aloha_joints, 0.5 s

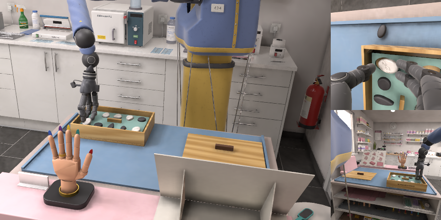R joints 98 97 -123 114 -53 -19 -63, 500 -709 930, 26 -8 -96, -92 27 -27, 46, tips 0 -35 177, 15 33 178, -15 34 178. Torso joints 867. Base. Camera 1942 -504 1629, -90 10 -42, 9 99 5
[1.706, 1.700, -2.140, 1.986, -0.931, -0.329, -1.095, 0.30, 0.000, -0.035, 0.177, 0.015, 0.033, 0.178, -0.015, 0.034, 0.178, 0.867, 0.000, 0.000, 0.000]

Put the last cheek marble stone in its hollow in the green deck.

[1.701, 1.678, -2.137, 1.965, -0.925, -0.319, -1.093, 0.25, 0.000, -0.029, 0.175, 0.015, 0.028, 0.177, -0.015, 0.029, 0.177, 0.867, 0.000, 0.000, 0.000]
